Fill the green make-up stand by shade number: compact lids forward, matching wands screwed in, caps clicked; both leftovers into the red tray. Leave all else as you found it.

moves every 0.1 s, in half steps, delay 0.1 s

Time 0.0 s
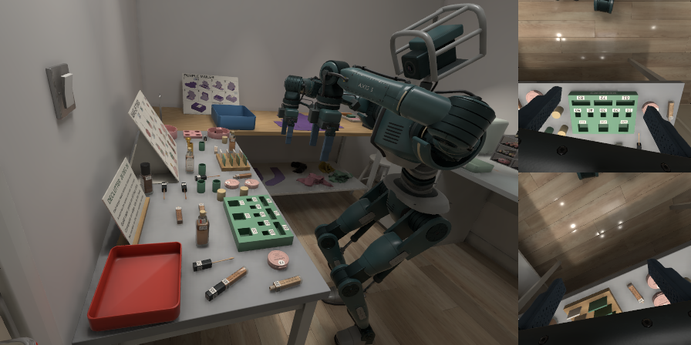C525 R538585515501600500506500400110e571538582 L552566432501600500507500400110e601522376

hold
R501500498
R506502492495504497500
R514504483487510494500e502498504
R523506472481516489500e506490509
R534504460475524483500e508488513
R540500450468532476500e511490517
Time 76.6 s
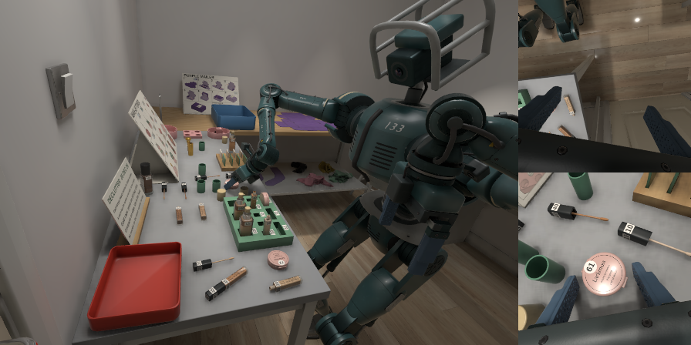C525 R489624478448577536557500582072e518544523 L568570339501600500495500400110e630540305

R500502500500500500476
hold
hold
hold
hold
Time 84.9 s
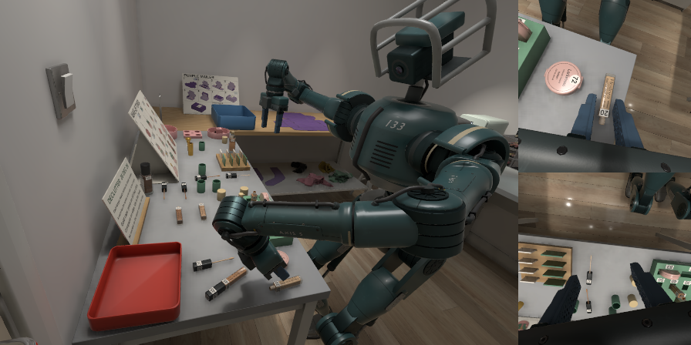C525 R519571497501600500559500420068e551542559 L527614363555580524540500408024e566549329

L506516492499498502500
L504526493
L501530498
L500534500
L500532500
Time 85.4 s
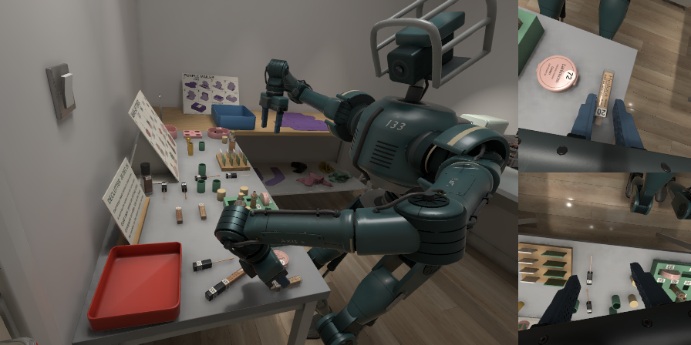C525 R519571497501600500559500419068e551542559 L528620362554581524541500409024e567553328

L500522500
L500510500
L498504499
hold
L500500500500500500490
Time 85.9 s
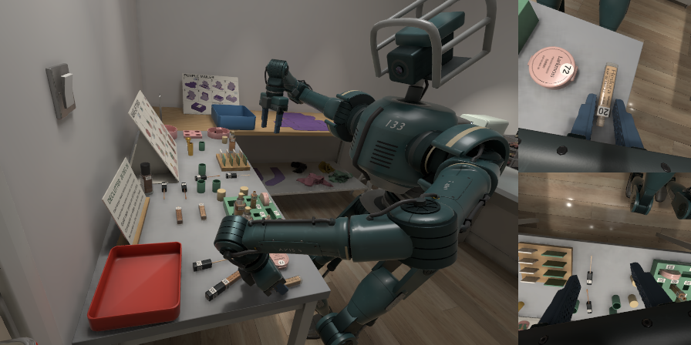C525 R519571497501600500559500419068e551542559 L528624362554581524541500409024e566554329

hold
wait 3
L500500500500500500495
hold
hold
L500480500e498482499
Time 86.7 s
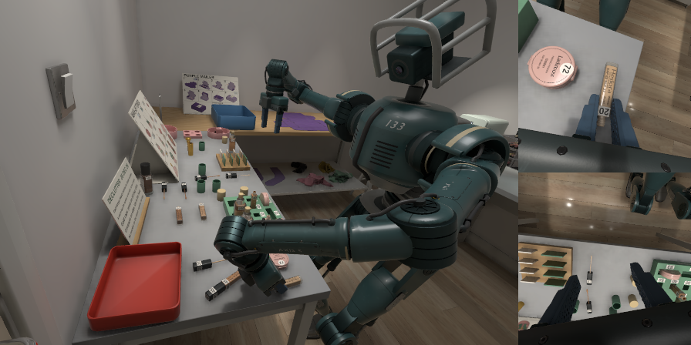C525 R519571497501600500559500419068e551542559 L528624362554581524541500409017e566554329

L500458500
L499428502
L499408504499500502500
L497400512496500509500
L493404524492502519500e521440487
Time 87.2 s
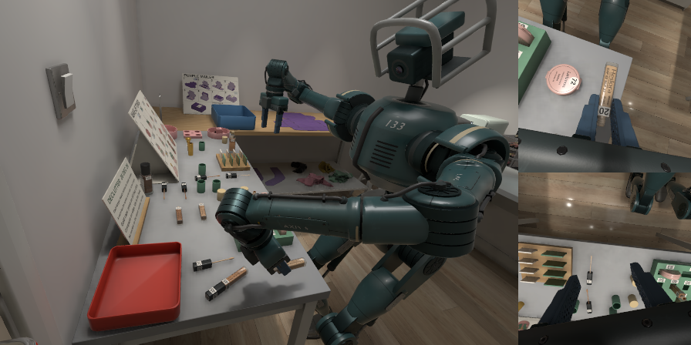C525 R519571497501600500559500419068e551542559 L527602363549584522541500409017e569544326

L492424540488502533500e522438488
L488444554484502545500e524444489
L484464559483504551500e518454495
L484478559483504551500e512462501
L484484559483502551500e504466508
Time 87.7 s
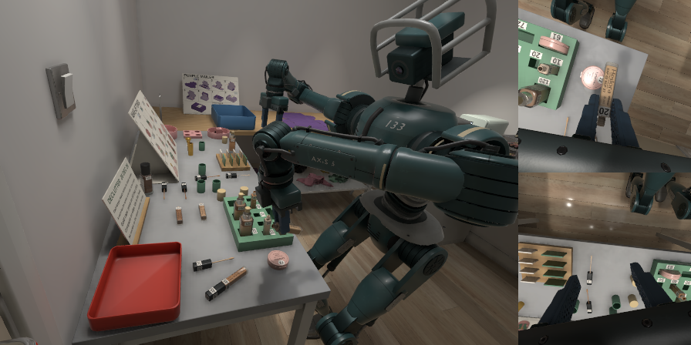C525 R519571497501600500559500419068e551542559 L523590378510599506538502407017e574530324

L484482559480502552500e500460514
L484480559480504552500
L484480559481504550500
L484478559483504551500
L484476559483504551500
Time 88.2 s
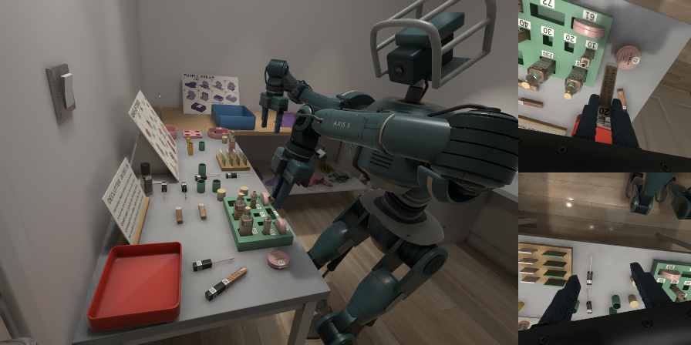C525 R519571497501600500559500419068e551542559 L520586392467594490534502406017e571519332

L486478560480504552500
L486484560480502552500
L487508559481502550500e450484594
L489536553484504545500e444508602
L492568538491504532500e446538582
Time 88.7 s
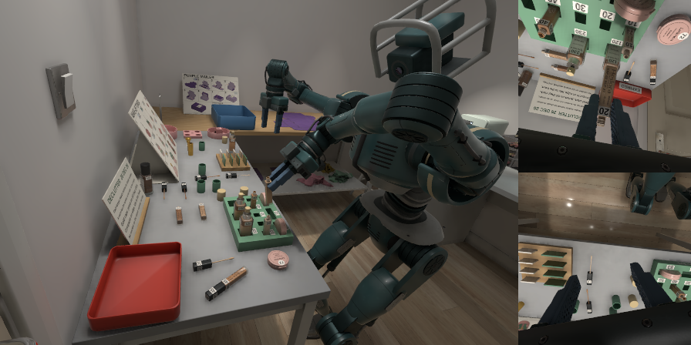C525 R519571497501600500559500419068e551543559 L516588409426563477530500405017e558515354

L497586519496502517500e454556558
L500576507498500506500
L501552503499500502500
L500526500
L501508498
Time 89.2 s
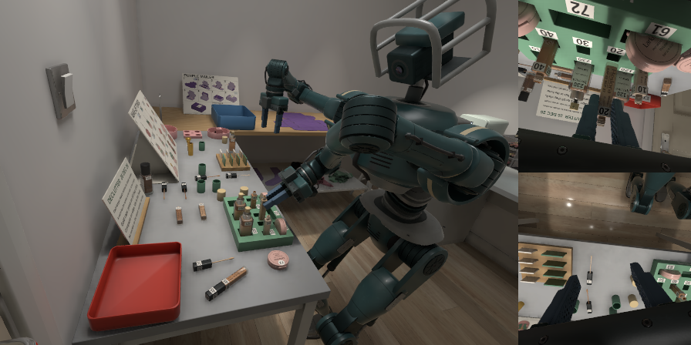C525 R519571497501600500559500419068e551542559 L516602411423559476529500404017e550526363

hold
hold
L500500500
L500504500
L500508500
L500510500
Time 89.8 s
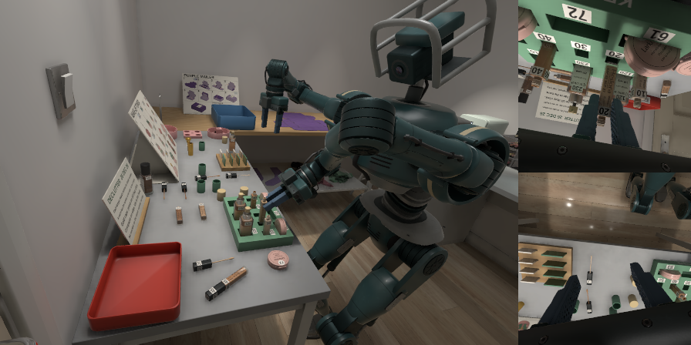C525 R519571497501600500559500419068e551542559 L516603411423560476529500404017e550526363

L500510500
L500510500
L500510500
L500512500
L500512500
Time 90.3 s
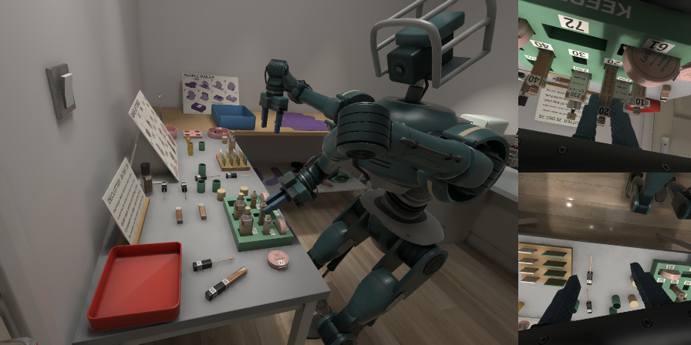C525 R519571497501600500559500419068e551542559 L516606411423560476530500404017e549529364

L500510500
L500510500
L502510501e498502506
L502512501e497502508
L500510500
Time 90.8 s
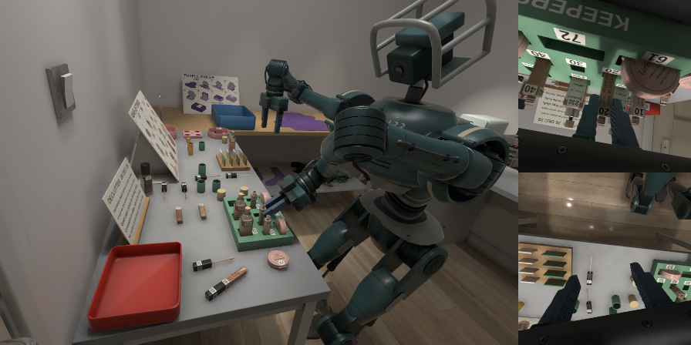C525 R519571497501600500559500419068e551542559 L516609411423559476529500404017e549530365

L500510500
hold
L500502500
hold
hold
L500500500500500500510
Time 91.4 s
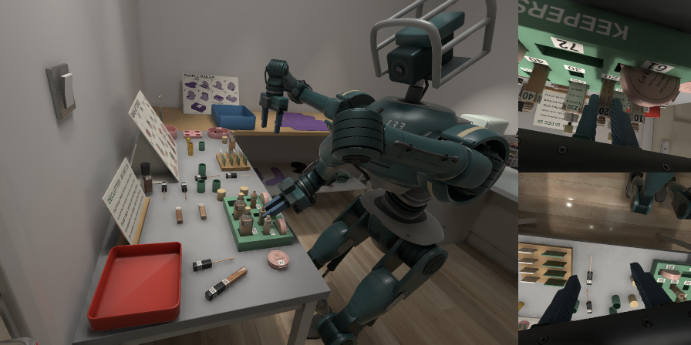C525 R519571497501600500559500419068e551542559 L516611411423560476529500404017e548531365

L500500500500500500507
hold
hold
L500490500
L500472500
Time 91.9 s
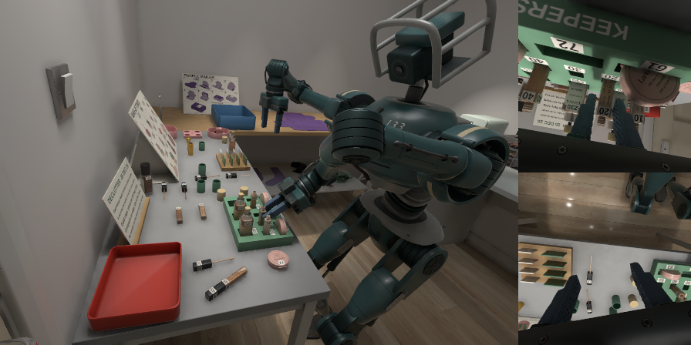C525 R519571497501600500559500419068e551542559 L516610411423560476529500404024e549531365

L501452496504496493500
L503438485509492482500e529448452
L508442474516486469540e539450435
L511458469522482460540e542470422
L513472466526480455540e540488426
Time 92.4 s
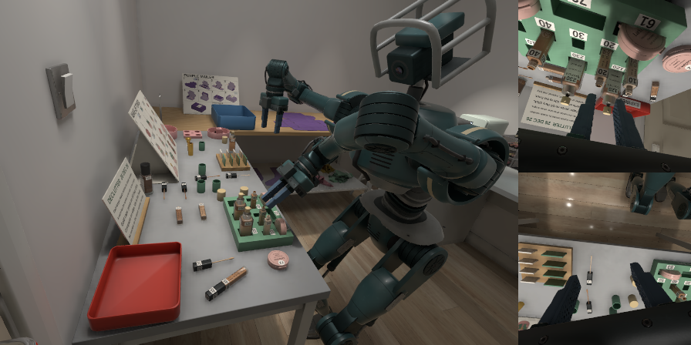C525 R519571497501600500559500419068e551543559 L517596406440577477539503408033e557521351

L513476466525478452539
L513480466527478453500
L515486467528480454500
L515494467528480454500
L514500468530480455500
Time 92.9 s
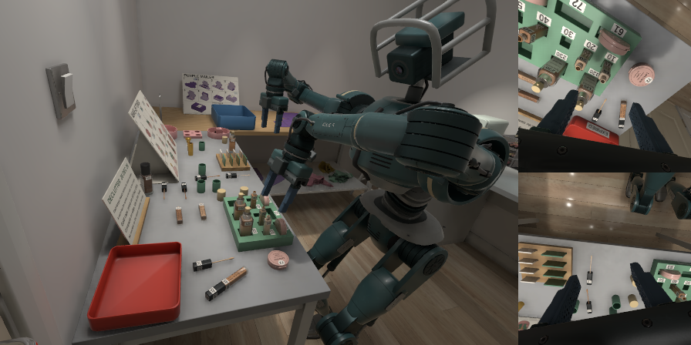C525 R519571497501600500559500419068e551542559 L522592396486599495560504420072e565524335

L516510469533478457500
L516518469536478457500
L513526470537480460500
L510534471538480461500e521552468
L511540473539478463500
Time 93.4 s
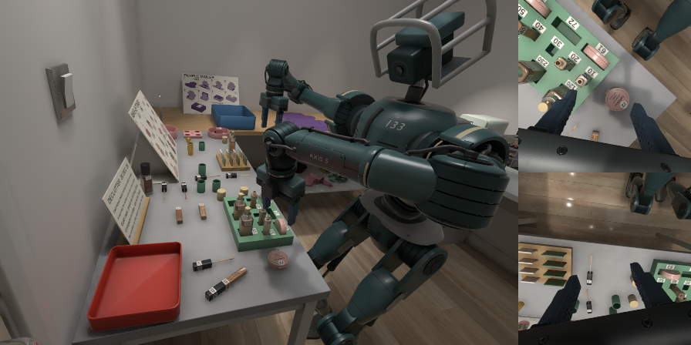C525 R519571497501600500559500419068e551543559 L525597389519595526574504433072e571537325

L509544472540478464500
L509546472542478466500
L509548472539478466500
L506548477532482473500
L502546487518490483500
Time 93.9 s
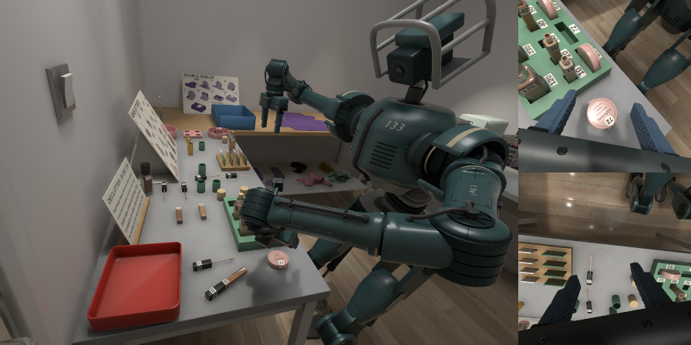C525 R519571497501600500559500419068e551543559 L527610382536568564587500451072e576555320

L501534496507496493500
R499500502 L502516501
L500504500
hold
hold
L500508500
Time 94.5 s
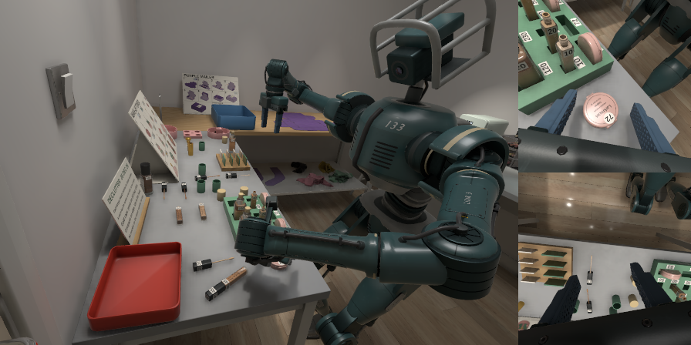C525 R519571497501600500559500419068e551543559 L527614381537566565588499452072e576558321

L500516500
L500526500
L500532500
L500534500e493508507
L500532500
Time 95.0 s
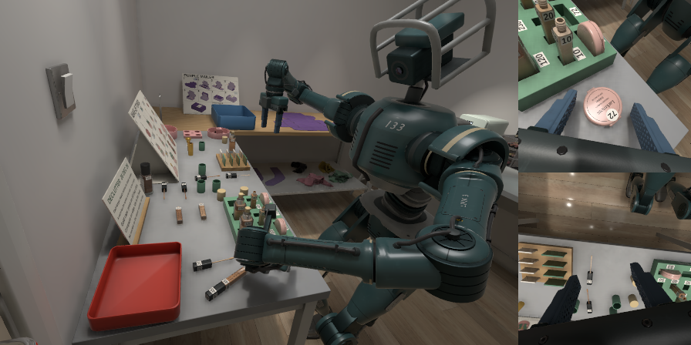C525 R519571497501600500559500419068e551543559 L527621381537566565588499452072e575561322

L500520500
L500512500
hold
hold
L500500500499502502476
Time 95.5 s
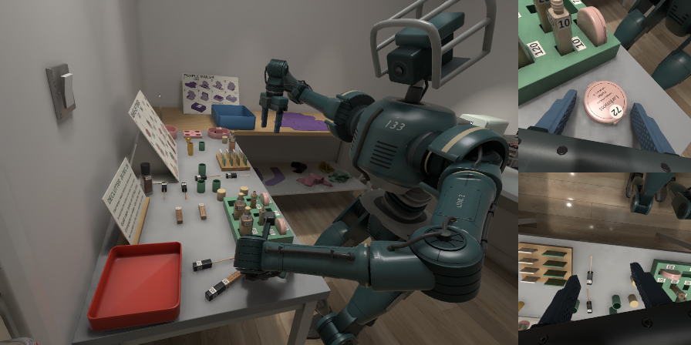C525 R519571497501600500559500419068e551542559 L527624382537567565588499452072e574562323

hold
L500500500500500500500
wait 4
L500500500500500500490
hold
hold
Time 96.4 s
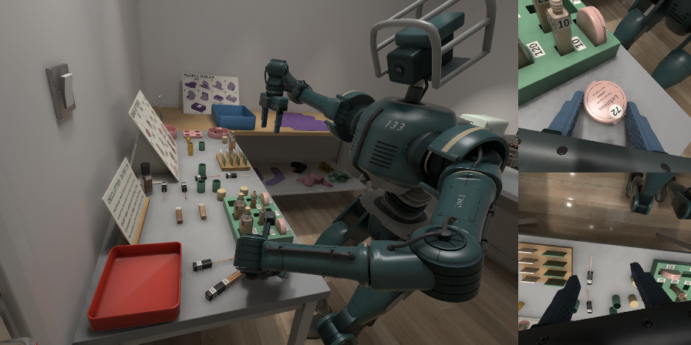C525 R519571497501600500559500419068e551542559 L527624381537567565587499451055e574562323

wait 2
L500480500
L501458503499502502500
L501434513492506509500
L501418527483512515500
L499414540473520523500
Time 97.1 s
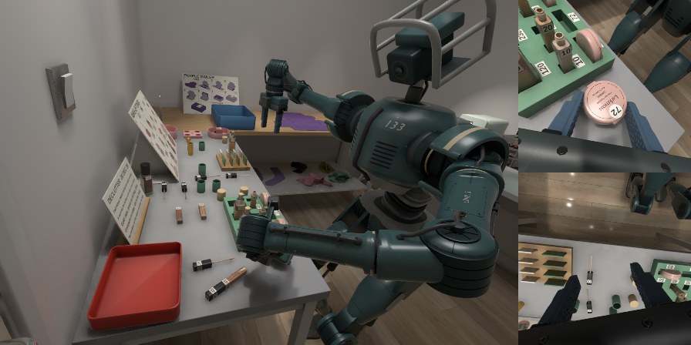C525 R519571497501600500559500419068e551542559 L527611384535573559585501448055e575554321

L498420549467526528500e470420523
L497428555463528533500
L497438558462528535500
L497454558463530538500
L494470559466530540500
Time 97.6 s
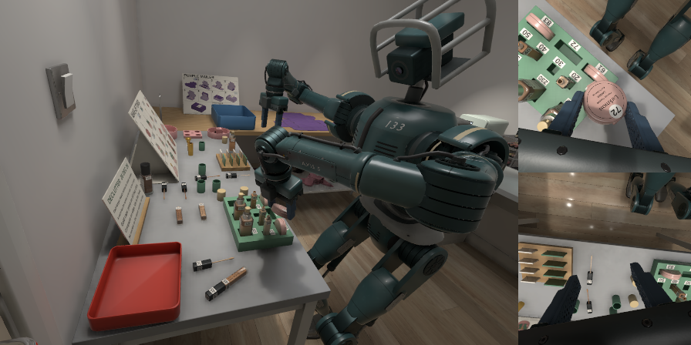C525 R519571497501600500559500419068e551543559 L527593399519596522567503426055e566534331

L493488560469528542500
L492504562471528543500
L491524564472530546500
L491538564472530546500e465468582
L491550564474528545500
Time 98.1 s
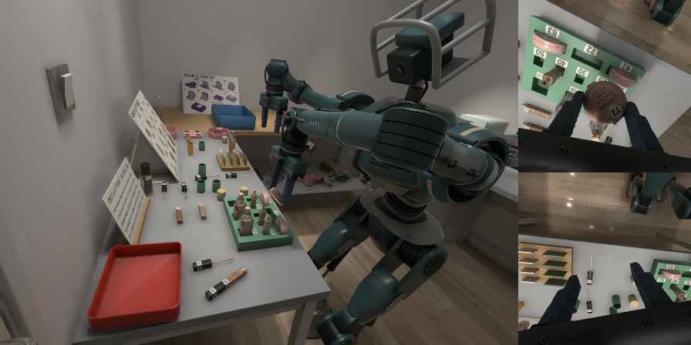C525 R519571497501600500559500419068e551542559 L524597417475597491540502409055e557523349

L492556559478526543500
L495554540487518527500
L498544518494510513500
L499526504
hold
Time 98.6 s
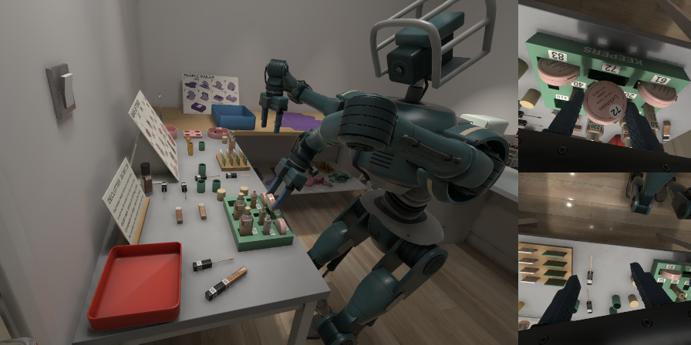C525 R519571497501600500559500419068e551542559 L523608424457589487529500404055e550525364

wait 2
L500500500
L500504500
L500508500
L500508500
L500508500
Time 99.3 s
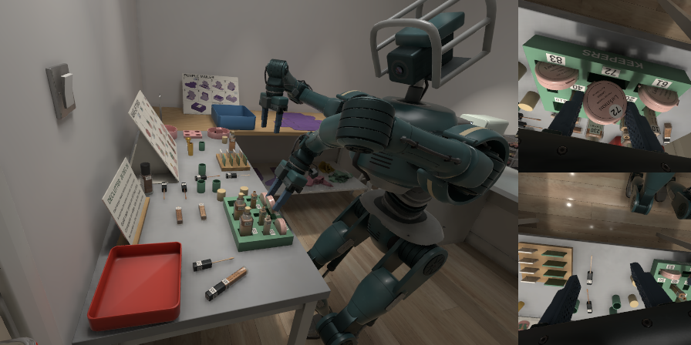C525 R519571497501600500559500419068e551542559 L523610424457590487529500404055e550526364

L500508500
L498506499499500502500
L496504499499500504500
L496504499497500508500
L500504500497500512500
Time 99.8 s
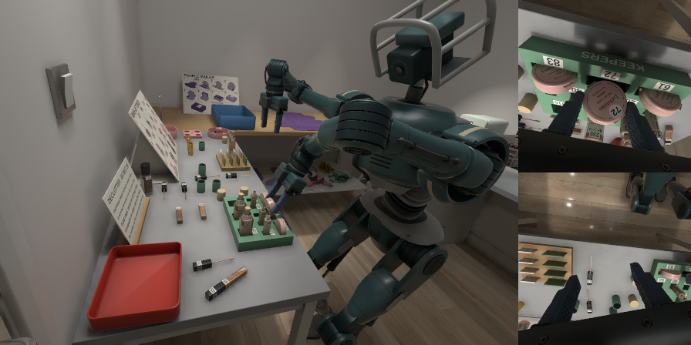C525 R519571497501600500559500419068e551542559 L522611424455589487529500404055e549527366

L504504501496500514500e498494518
L506504502496500514500
L503506502496500514500
L503506502496500514500
L504508501496500514500
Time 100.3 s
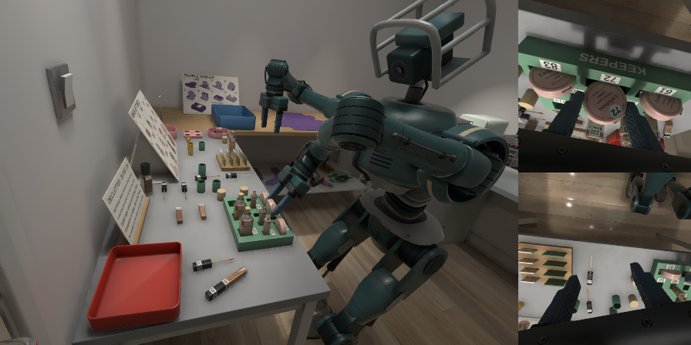C525 R519571497501600500559500419068e551543559 L523613425445582483529500404055e548527371

L504508501496500514500
L504508501496500514500
L503508499
L500508500e499502512
L500510500
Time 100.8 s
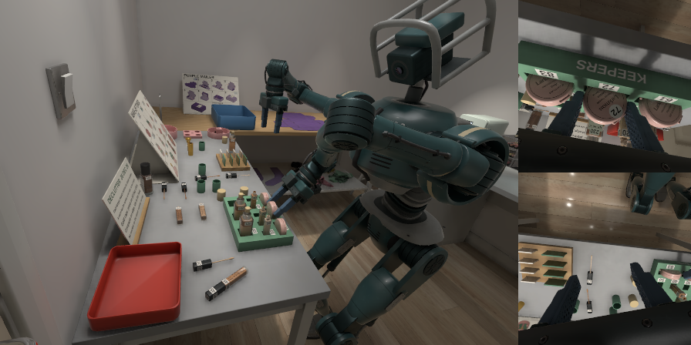C525 R519571497501600500559500419068e551543559 L524615425437575481529500404055e547529376

L500510500
hold
hold
hold
L500500500500500500513
hold
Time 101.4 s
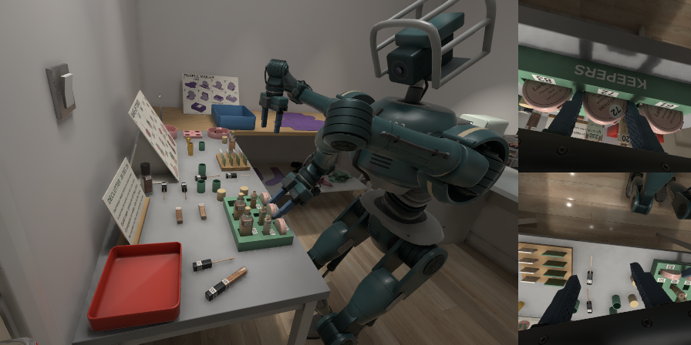C525 R519571497501600500559500419068e551543559 L524616425437575481529500404055e547529376

hold
hold
L500494500
L500482500
L500462500
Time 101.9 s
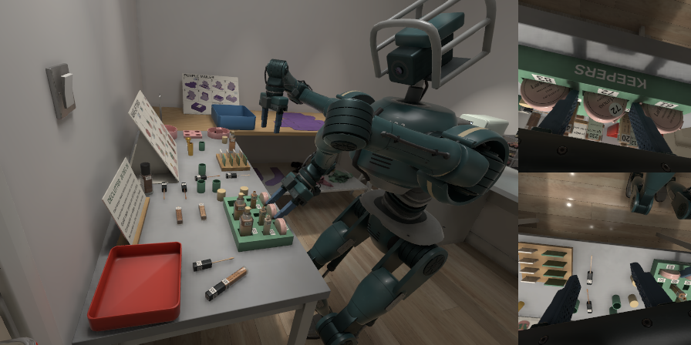C525 R519571497501600500559500419068e551543559 L524615425437575481529500404068e548528376

L500438500
L500422500e519446482
L500416500e523444479
L498426499e522454481
L498448499
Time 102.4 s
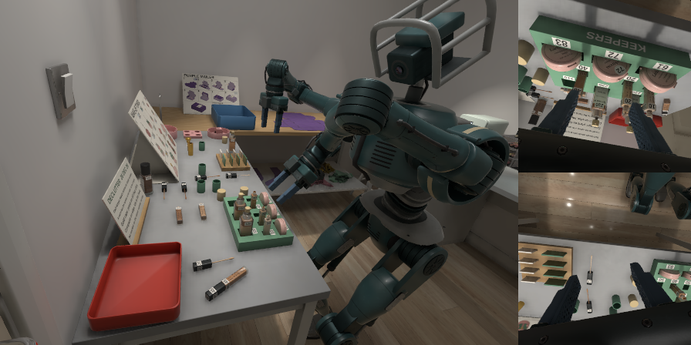C525 R519571497501600500559500419068e551542559 L524597425437575481529500404068e553516370

L500470500
L500486500
hold
hold
hold
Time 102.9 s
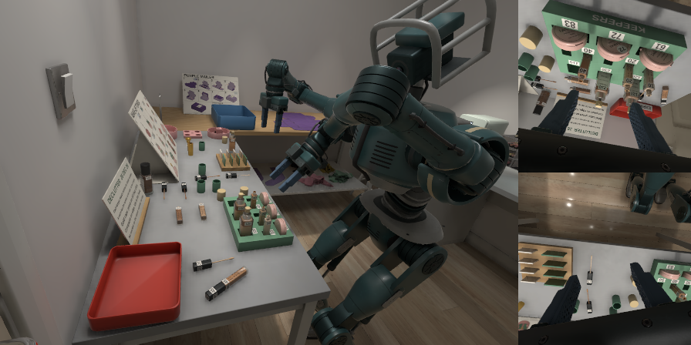C525 R519571497501600500559500419068e551542559 L524591425437575481529500404068e554514369

B502499496
B509495484
B519490466
L496502502500500500500 B528486450
B533483441
B534483440
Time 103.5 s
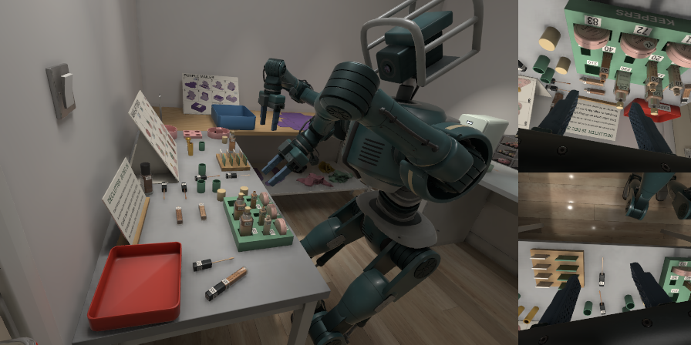C525 R516571510501600500550500413068e556542570 L513591437435575488518500402068e533514381

B530485446
B523489459
B513494478
hold
hold
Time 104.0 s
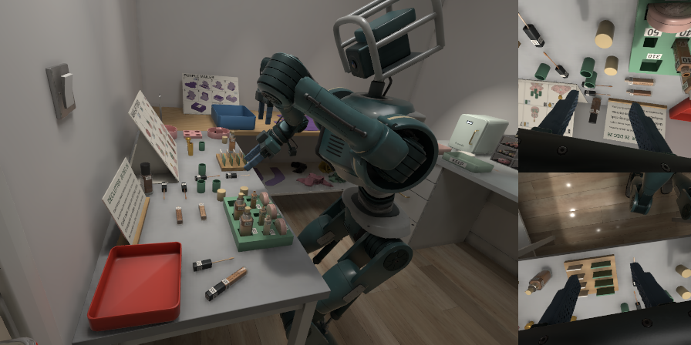C525 R514571527501600500536499407068e562542579 L500591456434575498503500400068e514514395

hold
hold
hold
hold
L494506498503490495478
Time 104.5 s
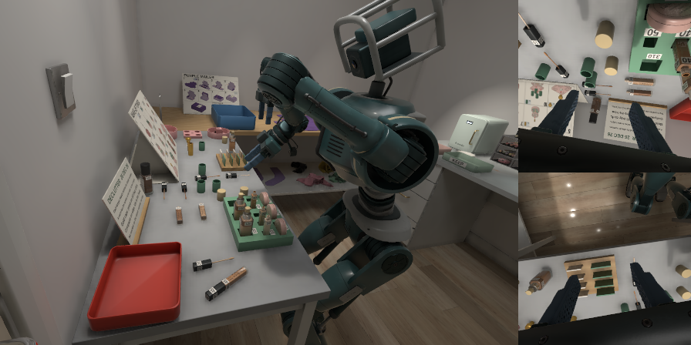C525 R514571526501600500536500407068e562542578 L500591455434575498503500400068e515514394

L488512497509478489500
L478520493515462481500
L472526491519448474500
L468530491524442471500
L467530492524440471500e486540478
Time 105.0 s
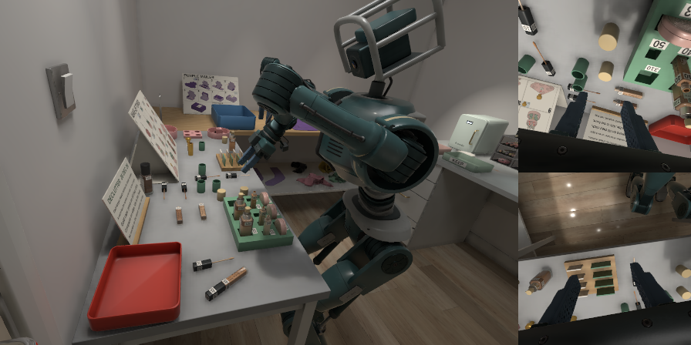C525 R514571526501600500536500407068e561542579 L494597454452587488541510410046e511523390

L468530493524440471500e488540482
L469530496524440471500e488544482
L469530496524438471500e489546481
L469530496524440471500e491548482
L468534498524440471500e492548483
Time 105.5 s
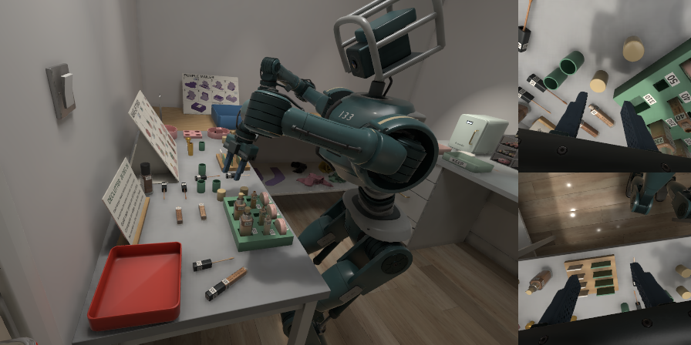C525 R514571526501600500536500407068e561542579 L486605452486599491586508450046e508535385

L469536499522446474500
L481536499514464483500
L493534500507484493500
L497522501
hold
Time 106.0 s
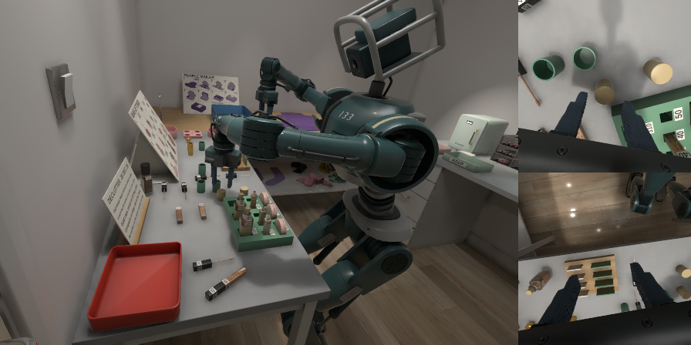C525 R514571526501600500536500407068e562542579 L481613452501600500597499478046e507544383

hold
hold
L502506501
L502516501
L502526501
L500530500
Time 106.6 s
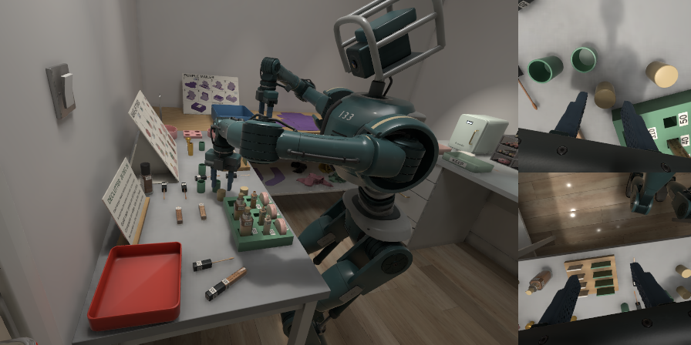C525 R514571526501600500536500407068e562542579 L481616452501600500597500477046e507545383

L500532500
L500532500
L500522500
L500512500
hold
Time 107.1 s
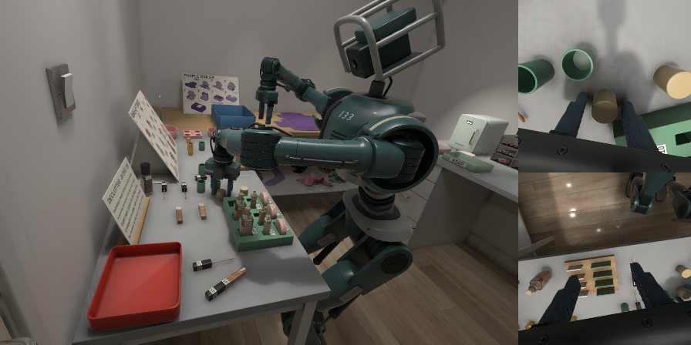C525 R514571526501600500536500407068e562542579 L482624452500600500597500477046e507549384

hold
L500500500500498500476
hold
hold
hold
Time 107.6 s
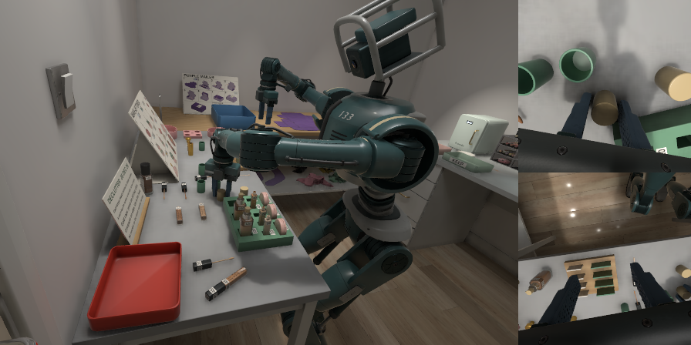C525 R514571526501600500536500407068e562542579 L482624452500600500598500478030e507549384

hold
hold
L500478500
L502456497
L510436478e504458469
L523428455e508448448
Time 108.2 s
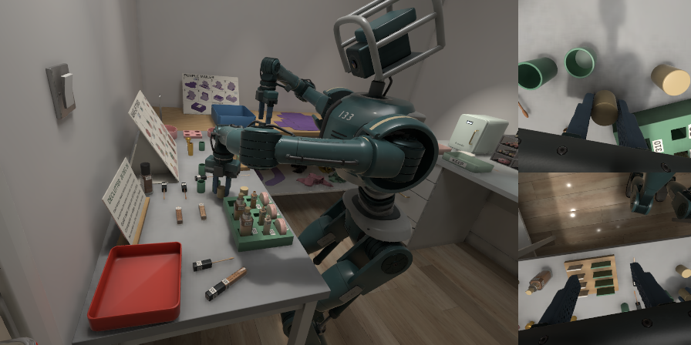C525 R514571526501600500536500407068e562542579 L482618452500600500598500478030e507544381

L532428435
L538436422
L542442415
L542442415499502497500
L542442415
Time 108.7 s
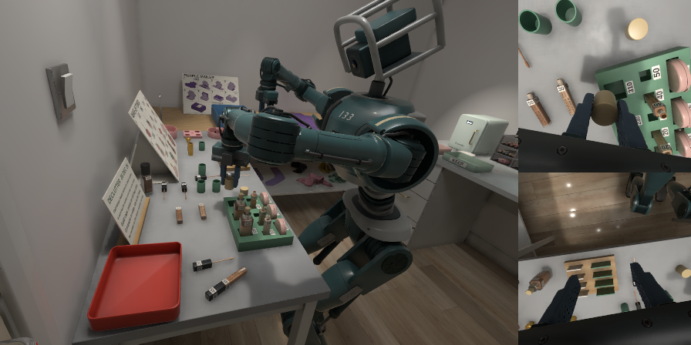C525 R514571526501600500536500407068e562542579 L491600433500600501598500478030e514534358

L539450420e547472423
L529480442
L518510466
L508516484
hold
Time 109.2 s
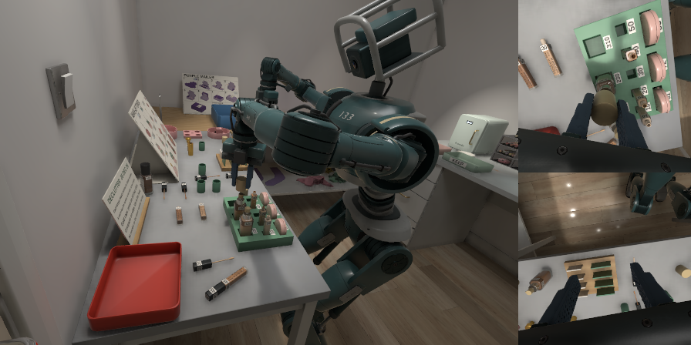C525 R514571526501600500536500407068e562542579 L499594417501600500597499477030e522531346

hold
hold
hold
L497504501
L497508501
L500510500
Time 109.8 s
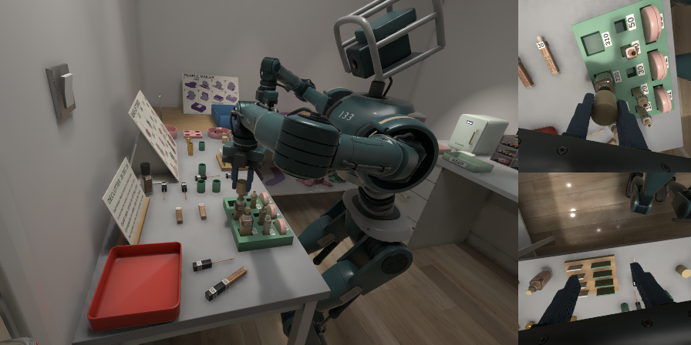C525 R514571526501600500536500407068e561542579 L499595417501600500597499477030e522532346

L500510500
L500510500
L500510500
L500512500
L500512500
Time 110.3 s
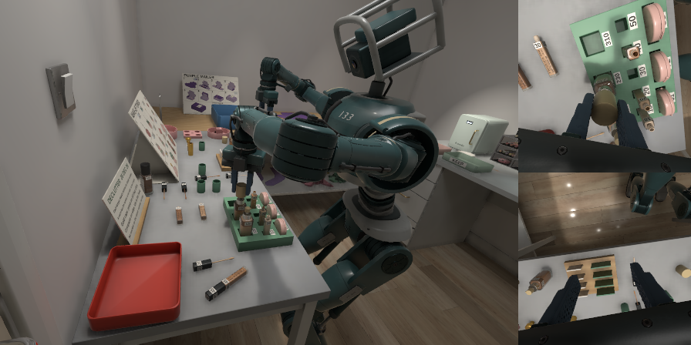C525 R514571526501600500536500407068e561542579 L499598417501600500597499477030e521533346

L500510500
L500510500
L500512500
L500512500
L500510500
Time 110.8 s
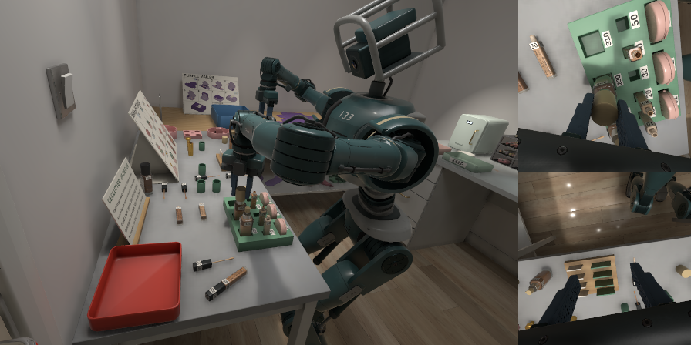C525 R514571526501600500536500407068e561542579 L499601417501600500597499477030e521535346

L500510500
L500510500
L500510500
L500510500
L500512500
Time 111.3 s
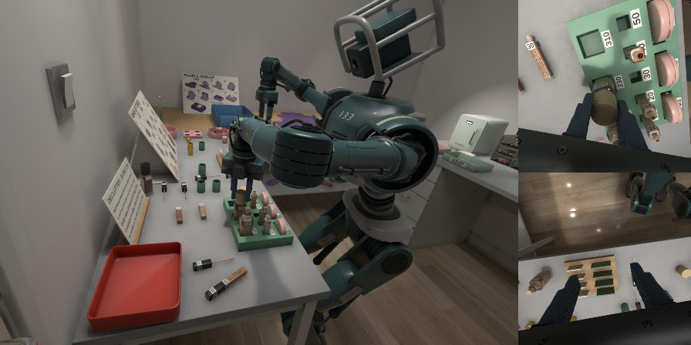C525 R514571526501600500536500407068e561542579 L499603417501600500597499477030e521536346

L500516500
L500520500
L498500499
L498500499
L500500500500500500490
